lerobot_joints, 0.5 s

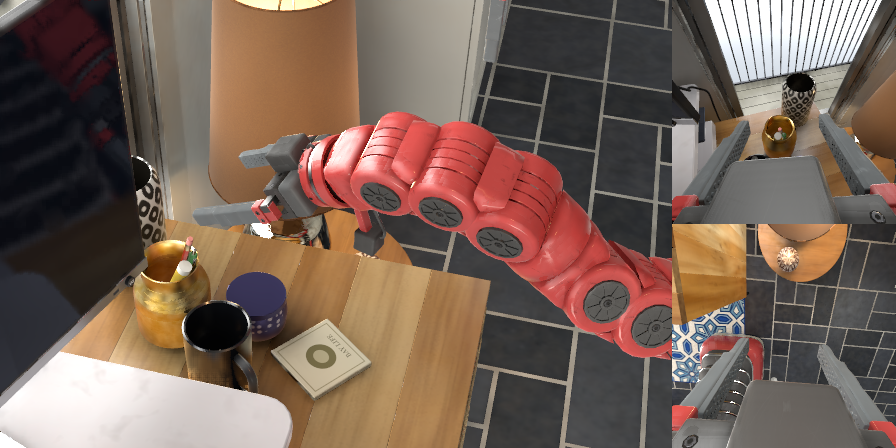R joints 70 37 -31 5 22 -40 2, 617 -354 206, 0 0 -100, 0 -100 0, 80. L joints -33 23 29 15 46 -27 -9, 843 95 269, 79 -27 -55, -26 -96 11, 80. Torso joints 569. Camera 547 917 1063, 15 -70 -70, -97 -24 2
{"right_j1.pos": 69.6, "right_j2.pos": 37.3, "right_j3.pos": -31.1, "right_j4.pos": 5.3, "right_j5.pos": 21.7, "right_j6.pos": -39.9, "right_j7.pos": 2.1, "right_grip.pos": 100, "left_j1.pos": -32.9, "left_j2.pos": 23.1, "left_j3.pos": 29.4, "left_j4.pos": 14.8, "left_j5.pos": 46.4, "left_j6.pos": -27.1, "left_j7.pos": -9.3, "left_grip.pos": 100, "t1.pos": 569.0}

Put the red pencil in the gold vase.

{"done": true}
